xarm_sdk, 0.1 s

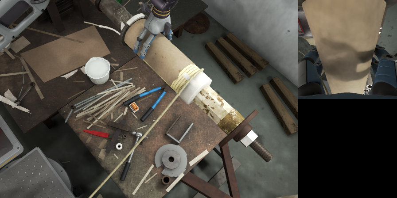R 814 -57 526, -19 -4 -98, 98 0 -19, 116, tips 19 -68 147, 18 64 147, -18 64 148, -18 -68 147. Camera 379 -470 1321, 31 29 -90, 75 -66 5
arm.set_servo_cartesian([813.7, -56.6, 525.5, -169.0, 2.2, 90.5])
arm.set_gripper_position(780)
arm.move_thumb(18.7, -67.7, 147.3)
arm.move_index(18.4, 64.0, 147.4)
arm.move_middle(-18.4, 63.9, 147.6)
arm.move_ring(-18.4, -67.6, 147.0)

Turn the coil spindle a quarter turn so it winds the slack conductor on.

arm.set_servo_cartesian([816.4, -56.4, 525.4, -165.7, 2.2, 90.6])
arm.set_gripper_position(697)
arm.move_thumb(18.7, -68.7, 147.3)
arm.move_index(18.4, 64.0, 148.4)
arm.move_middle(-18.4, 63.9, 148.6)
arm.move_ring(-18.4, -67.6, 147.9)
